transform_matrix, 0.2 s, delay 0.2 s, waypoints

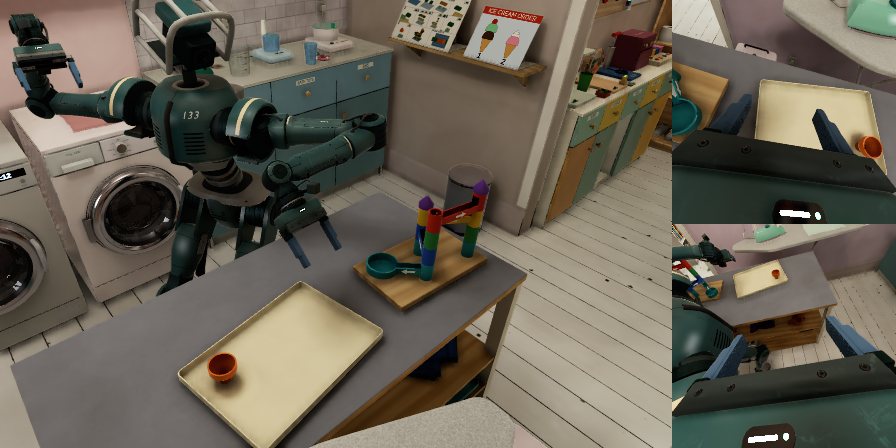R 266 -245 473, 41 73 -55, 89 -46 5, 110. L 317 539 208, 30 68 -67, 91 -40 0, 86. Base. Camera 1092 899 889, -76 -32 -57, -39 92 1
right matrix: 0.220 0.886 0.408 0.266 0.511 -0.461 0.726 -0.245 0.831 0.049 -0.554 0.473; gripper: 0.110
left matrix: 0.271 0.914 0.301 0.317 0.607 -0.405 0.683 0.539 0.747 -0.003 -0.665 0.208; gripper: 0.086
base: 0.000 0.000 0.000

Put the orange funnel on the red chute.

right matrix: 0.220 0.886 0.407 0.266 0.511 -0.460 0.726 -0.246 0.831 0.048 -0.554 0.474
left matrix: 0.360 0.835 0.417 0.401 0.549 -0.551 0.629 0.493 0.754 0.003 -0.656 0.178
